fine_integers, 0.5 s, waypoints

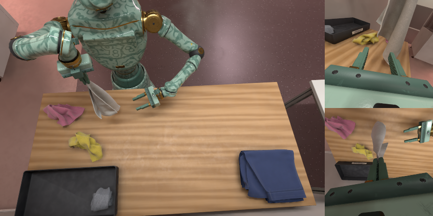R 477 -63 455, 8 -1 -100, -21 98 -2, 2. L 477 105 168, 27 -95 -15, -96 -27 0, 51. Base. Camera 882 211 1108, -36 3 -93, 10 99 0
47711,-6295,45468,-3281,30462,-229,240,47723,10498,16801,15325,-11582,13157,5125,0,0,0

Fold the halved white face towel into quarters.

47710,-6305,45492,-3242,30466,-229,103,47706,10500,16787,15313,-11596,13144,5125,11,10,0
